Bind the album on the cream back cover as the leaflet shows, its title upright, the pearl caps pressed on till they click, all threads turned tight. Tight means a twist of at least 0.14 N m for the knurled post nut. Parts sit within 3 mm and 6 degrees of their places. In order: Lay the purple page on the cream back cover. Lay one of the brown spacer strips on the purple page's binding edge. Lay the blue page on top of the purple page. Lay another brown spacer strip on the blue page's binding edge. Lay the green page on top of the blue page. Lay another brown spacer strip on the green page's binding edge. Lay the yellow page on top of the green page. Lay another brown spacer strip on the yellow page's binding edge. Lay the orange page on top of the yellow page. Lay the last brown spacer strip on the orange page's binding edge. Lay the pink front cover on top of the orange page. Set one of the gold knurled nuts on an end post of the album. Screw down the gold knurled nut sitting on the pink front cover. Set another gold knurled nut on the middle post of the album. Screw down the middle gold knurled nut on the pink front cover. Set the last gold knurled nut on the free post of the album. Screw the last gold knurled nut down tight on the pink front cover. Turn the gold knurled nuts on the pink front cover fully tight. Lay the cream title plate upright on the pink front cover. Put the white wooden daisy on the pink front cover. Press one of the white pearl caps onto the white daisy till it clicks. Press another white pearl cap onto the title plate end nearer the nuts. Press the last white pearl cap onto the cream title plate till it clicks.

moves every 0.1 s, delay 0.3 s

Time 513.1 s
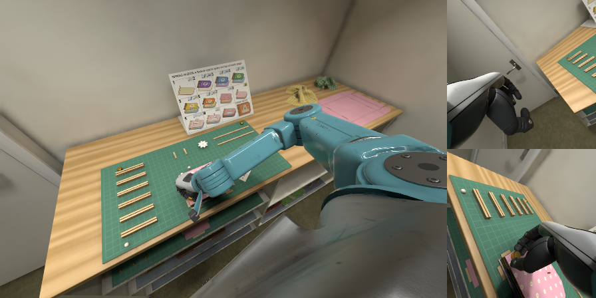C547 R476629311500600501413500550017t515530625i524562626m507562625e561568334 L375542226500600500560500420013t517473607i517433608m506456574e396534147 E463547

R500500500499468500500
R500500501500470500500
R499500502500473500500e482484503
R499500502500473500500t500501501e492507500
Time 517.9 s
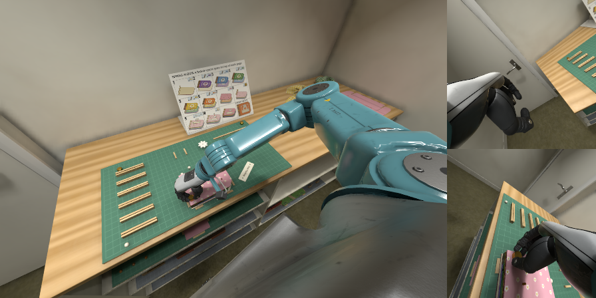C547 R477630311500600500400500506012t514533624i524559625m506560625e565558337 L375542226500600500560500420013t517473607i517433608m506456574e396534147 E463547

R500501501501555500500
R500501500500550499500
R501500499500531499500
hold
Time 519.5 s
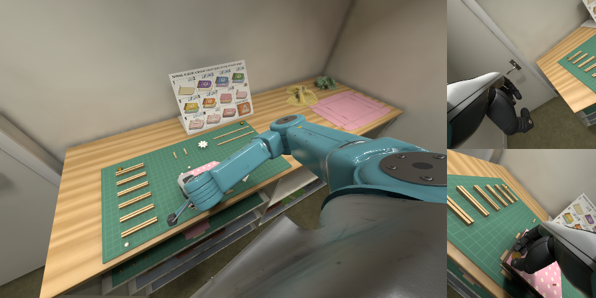C547 R476630311500600500439500579016t515530625i525560626m506562626e553574332 L375542226500600500560500420013t517473607i517433608m506456574e396534147 E463547

R499499500499455501500t500501500i499502500e499465509
R499498501499464501500
R500499501499468500500t501500500
R500499501500470500500
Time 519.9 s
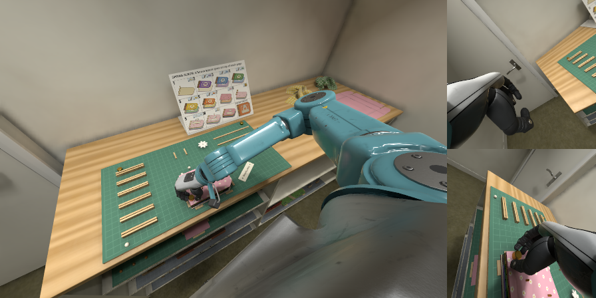C547 R477630311501600501401501510021t514528624i525563626m506565626e565560337 L375543226500600500560500420013t517473607i517433608m506456574e396534147 E463547

R499500502500473500500e483488502
R499500502500474500500e495509500
R500500499500473500500e499524498
R500500500500469500500e494528497
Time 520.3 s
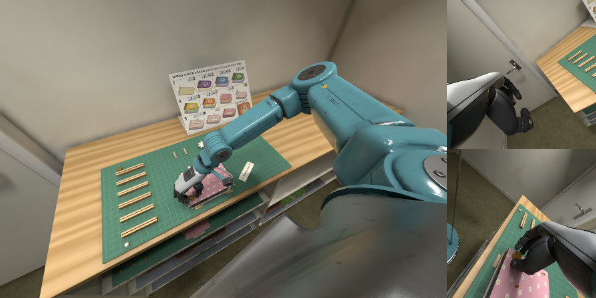C547 R477630311500600500408500461021t515529624i524564626m506565626e558545340 L375542226500600500560500420013t517473607i517433608m506456574e396534147 E463547

R500500500500458500500
R500500499500449500500
R499500499500445500500
R499500500500444499500e449504492
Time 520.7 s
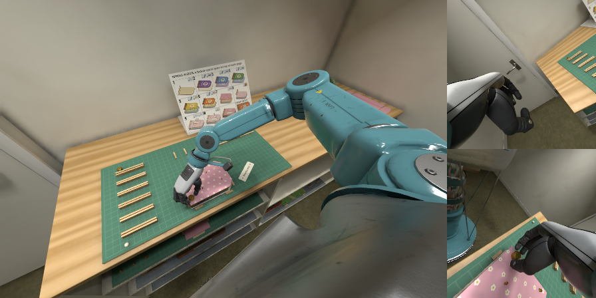C547 R477629312500600500431500428021t515528624i524564626m506565626e556552339 L375542226500600500560500420013t517473607i517433608m506456574e396534147 E463547

R500500500501444499500
R500500500501444500500e451496487
R500501500501444500500
R499500501502444500500e458490484
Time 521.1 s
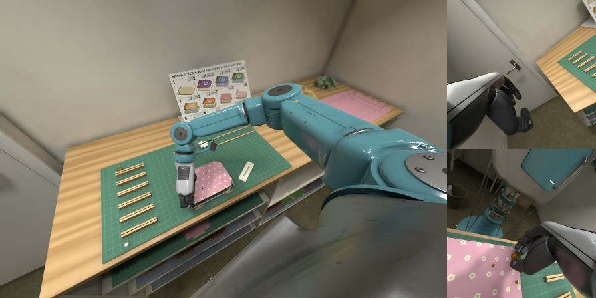C547 R477629311499600499501499400021t515528624i524565626m506565626e539558337 L375542226500600500560500420013t517473607i517433608m506456574e396534147 E463547

R500501501502444500500
R500500502502452500500e473490488
R500500501502473499500
hold
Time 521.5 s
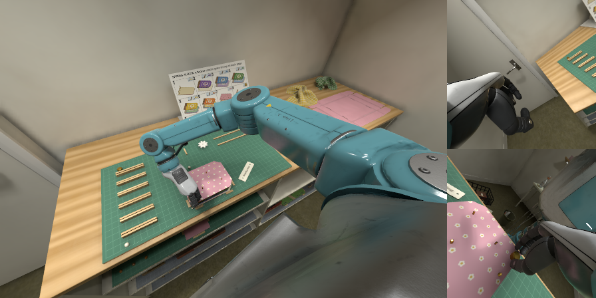C547 R476629311499600498574499433021t515528624i524565626m506565626e520556331 L375542226500600500560500420013t517473607i517433608m506456574e396534147 E463547

R500501501501499500500
hold
R500500500
R500500500500501500500t500504500i500495500m500495500
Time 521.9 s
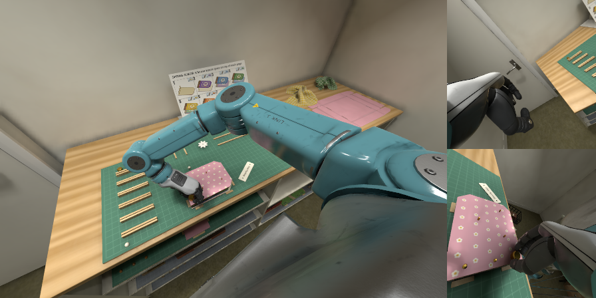C547 R477629311501600499596499471021t515528624i524565626m506565626e513553328 L375543226500600500560500420013t517473607i517433608m506456574e396534147 E463547

Rt500505500i500494500
R500501500500502500500i500494500m500494500
R500501500500503500500t500499500i500499500m500494500
R500500500500505500500t500504499i499497499m500498499
R500500500500509500500t501511497i499494498m500497497
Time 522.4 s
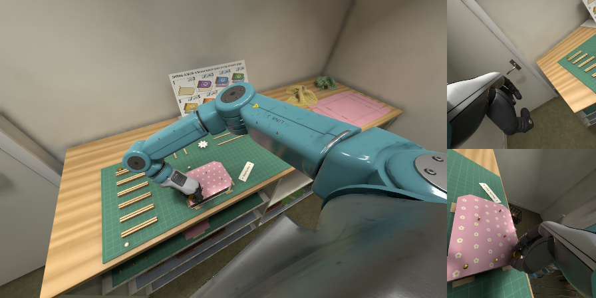C547 R476630312500600500596500471015t516531624i524561626m506561626e513554328 L375543226500600500560500420013t517473607i517433608m506456574e396534147 E463547

R500501500500518500500t501515495i499492497m500495496
R500501500500535500500t501511497i499494498m500496498
R500500500500548501500e527504513
R500500500500553501500t502511497m500495498
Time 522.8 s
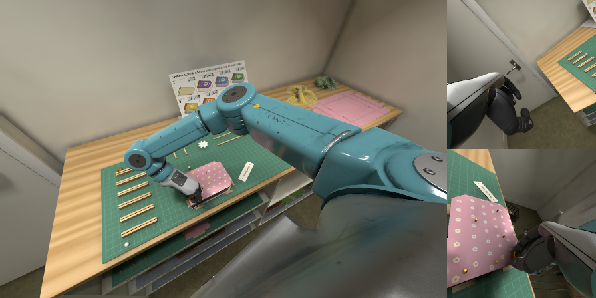C547 R477630312500600500593500463013t515531624i524559626m506559625e514554328 L375543226500600500560500420013t517473607i517433608m506456574e396534147 E463547

R500500500499554500500t503513497i499494498m500494498e540502515
R500500500499555500500t503514495i499493497m500493497
R500500500500554500500t503515495i498492497
R501500500500554501500m499493497e549497509
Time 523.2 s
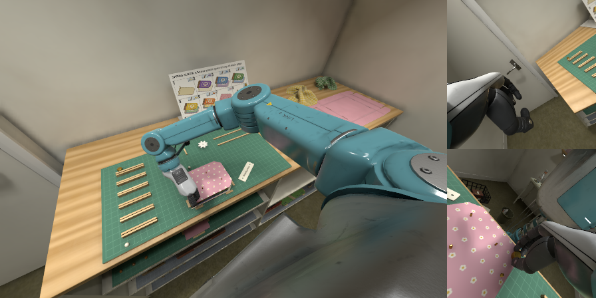C547 R476630311500600500553500415012t514532624i524559625m506559625e525556333 L375543226500600500560500420013t517473607i517433608m506456574e396534146 E463547

R501500500499554501500
R501501501499553501500e541488504
R500501501500549500500e528478504
R500500500500540500500
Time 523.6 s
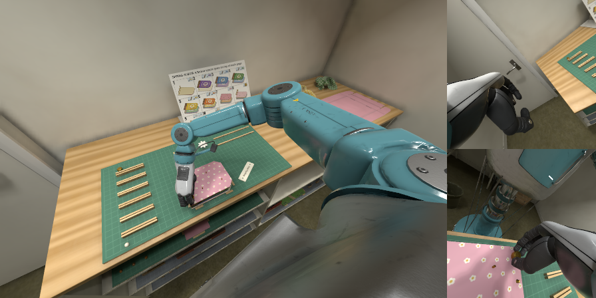C547 R476630311500600500476500403011t514532624i524559625m507559625e544556338 L375542226500600500560500420013t517473607i517433608m506456574e396534146 E463547

R500500499500532501500
R501500499500529501500t504514496e514499499
R501500499499529500500t504510497i499494498m500495498
R500501499499532500500
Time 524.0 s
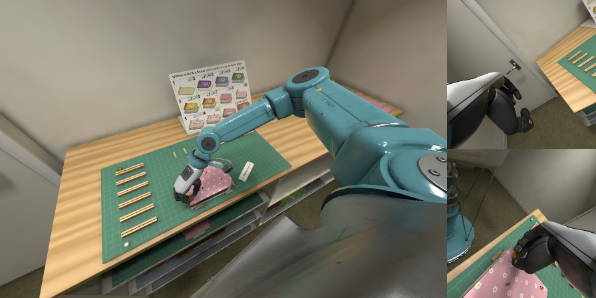C547 R476630312500600500419500442011t514533624i524559625m506559625e557549340 L375542226500600500560500420013t517473607i517433608m506456574e396534147 E463547

R500501499500535500500t505512496i499493498m500494497
R500500500500539500500t505515496i498493498m500493497
R500500500500546500500t506515496
R500501500500552500500e483535491
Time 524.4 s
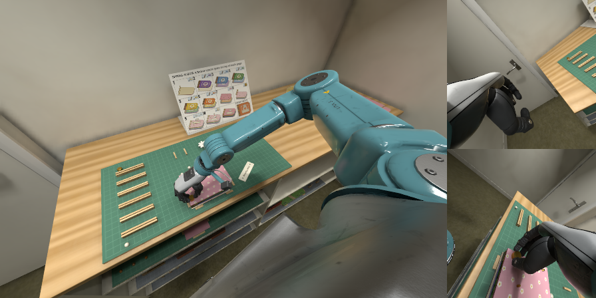C547 R477630311500600500402500482012t514532624i524559625m506559625e563553338 L375542226500600500560500420013t517473607i517433608m506456574e396534147 E463547

R499500500500555500500i498492497
R499500500501556500500
R500501500501556499500e454534483
R500500500501547499500
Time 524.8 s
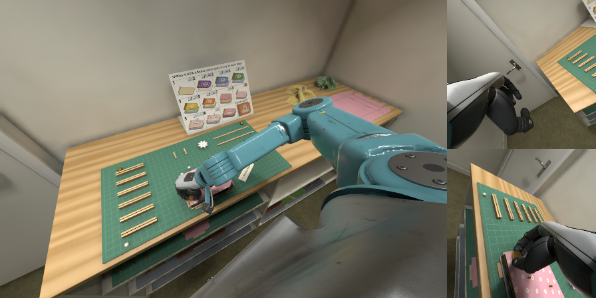C547 R477630311500600499411500545011t514533624i524559626m506559625e563567335 L375542226500600500560500420013t517473607i517433608m506456574e396534147 E463547

R501500500501526499500
R502501500500509499500t506515495i499494498m499491496
hold
hold
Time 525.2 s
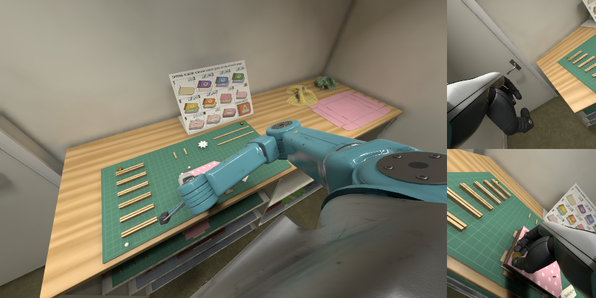C547 R476630312499600500460500592011t514533624i524558625m506560625e546580329 L375542226500600500560500420013t517473607i517433608m506456574e396534147 E463547

Rt501509497i499498499m500494497
Rt500501500i500499500m500499500
Rt499499500i500501500m500501500
R501500500t500499500i500502500m500502500
Rt500498500i500502500m500502500
Rt500498500i500502500m500503500
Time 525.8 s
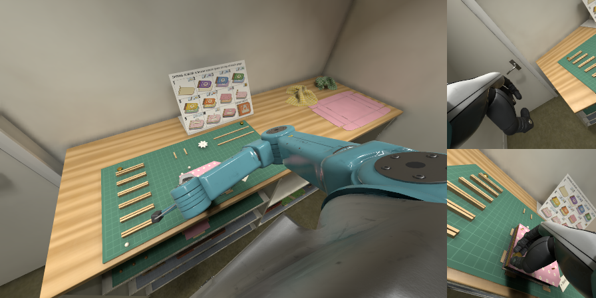C547 R476630311499600500474500597012t518532624i524557625m506561626e544582327 L375543226500600500560500420013t517473607i517433608m506456574e396534147 E463547

Rt499495500i500507500m500505500
Rt498497500i500509500m500504500
Ri500506501m500502500
Rt498500500
R500499500
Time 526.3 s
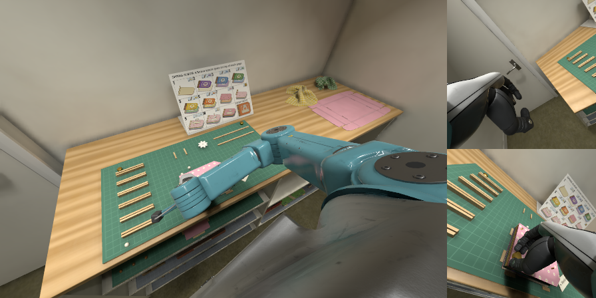C547 R476630311500600500474500597022t517528624i524563625m506566626e544582327 L375543226500600500560500420013t517473607i517433608m506456574e396534147 E463547

R500496500
R500491500
R500487500
R500487500
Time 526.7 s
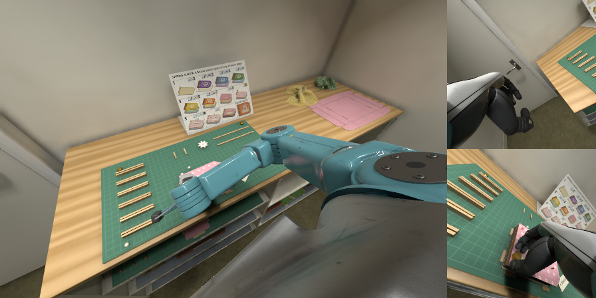C547 R477630311500600500474500597025t515527624i524567626m506567626e544582327 L375543226500600500560500420013t517473607i517433608m506456574e396534147 E463547

R500492500
hold
hold
hold
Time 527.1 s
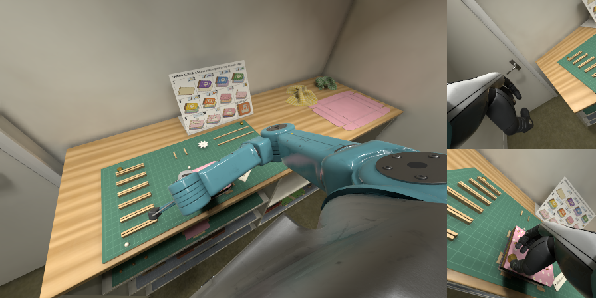C547 R477625311500600500474500597025t515527624i524567626m506567626e544580328 L375543226500600500560500420013t517473607i517433608m506456574e396534147 E463547

hold
B500499502
R500500501500501500500 B499498504
R501500501 B499497505
R502500500500501500500 B499497506
R502500500500502500500 B499496508
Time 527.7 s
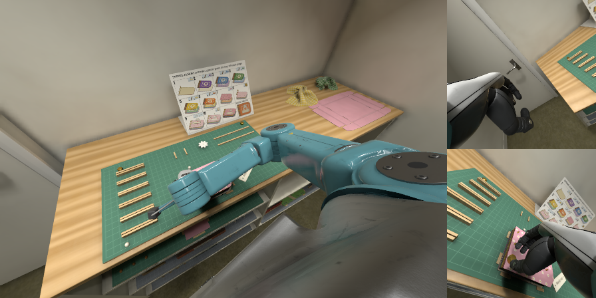C547 R477625311500600500474500597025t515527624i524567626m506567626e544580328 L375543226500600500560500420013t517473607i517433608m506456574e396534147 E463547

R501500501500502500500 B499495509
R502500501500502500500 B499494510
R503500501500503500500 B498494512
R502500500500503500500 B498493513
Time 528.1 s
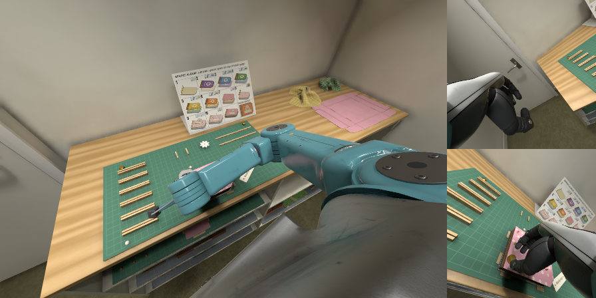C547 R477624312500600500476500597025t515527624i524567626m506567626e544580328 L375543226500600500560500420013t517473607i517433608m506456574e396534147 E463547

R502500500500503500500 B498493514
R503501501500503500500 B498492516
R503501501500504500500e499499501 B497491517
R503500501500504500500e498498501 B497490518
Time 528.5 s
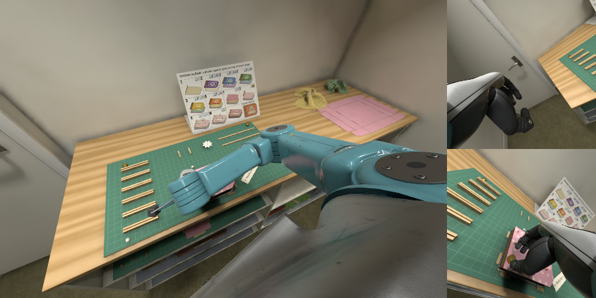C547 R478624312500600500480500598025t515527624i524567626m506567626e544581328 L375543226500600500560500420013t517473607i517433608m506456574e395534147 E463547

R503499501500504500500e498496502 B497490519
R503500501500504500500e497492504 B497490519
R503500501500504500500e495489506 B497490520
R504500501500504500500e495489506 B497489521
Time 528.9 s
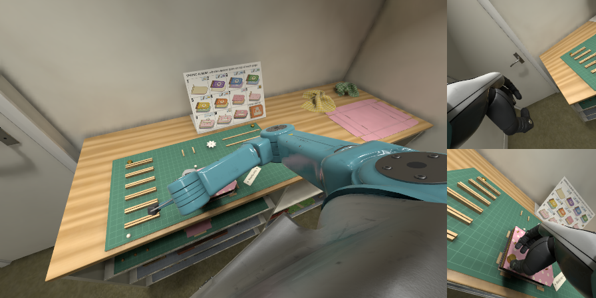C547 R479625312500600500486500599025t515527624i524567626m506567626e544581327 L375542226500600500560500420013t517473607i517433608m506456574e395534147 E463547

R504500501500505500500e495489505 B497488522
R504500501500505500500e495489504 B497488523
R504500500500505500500e495490504 B497488523
R504500500500505500500e495491504 B497488523
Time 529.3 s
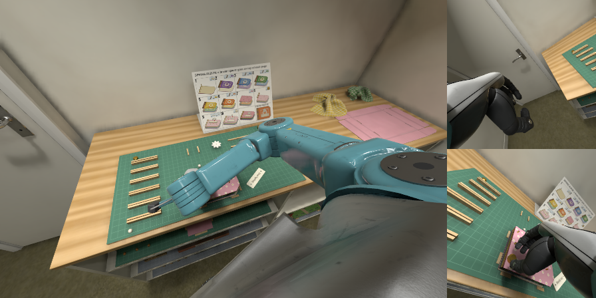C547 R481624313500600500492500600025t515527624i524567626m506567626e542577330 L375542226500600500560500420013t517473607i517433608m506456574e395534147 E463547

R504499501500505500500e496491504 B497488524
R504499501500505500500e496491503 B497487524
R504500500500505500500e496491502 B496487524
R504501500500505499500e496492503 B496487524
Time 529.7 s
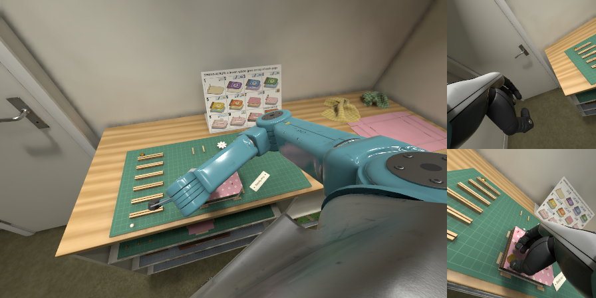C547 R483624313500600500499500600025t515527624i524567626m506567626e541572331 L375542226500600500560500420013t517473607i517433608m506456574e395534147 E463547

R504500500500505499500e496493503 B497488524
R504500500499505500500e497493502 B497488524
R504500500499505500500e497493502 B497488523
R505500500500505500500e497494502 B497487523
